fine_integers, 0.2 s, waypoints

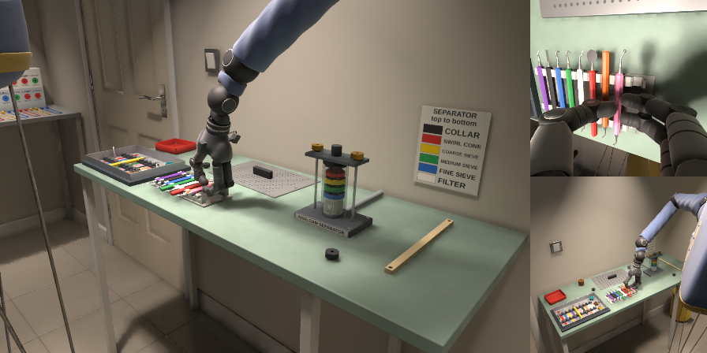R 537 -357 880, 18 25 -95, -57 -76 -31, 4, tips 0 -14 158, 15 12 160, -15 12 160. Base. Camera -481 -652 1267, 94 12 -32, 13 -99 0
53715,-35655,88040,-26923,9024,-1342,383,0,-1414,15849,1517,1196,15983,-1517,1243,15970,0,0,0

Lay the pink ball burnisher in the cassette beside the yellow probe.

53980,-35365,90702,-26928,9011,-1338,0,0,-1047,15590,1517,894,15823,-1517,939,15774,0,2,3
